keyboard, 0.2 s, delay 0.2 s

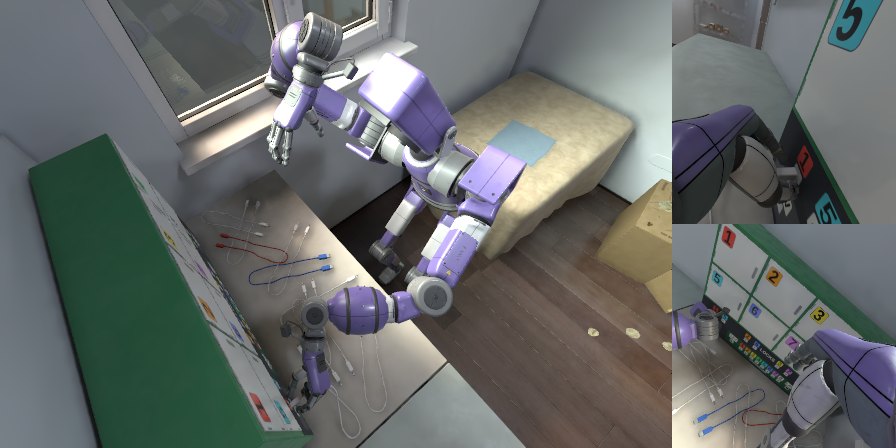R -116 517 550, 0 100 0, -70 0 -72, 96, tips 15 -12 123, 21 106 124, 4 106 125, -13 107 122. L -165 884 61, -59 64 -49, -64 0 77, 12, tips 15 -27 124, 15 -66 126, 7 -43 69, -10 -41 61. Base. Camera 1006, -6 84 54, 100 7 0

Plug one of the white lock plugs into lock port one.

L> d8 r8 w8 e2 x1 middle 0 0 1
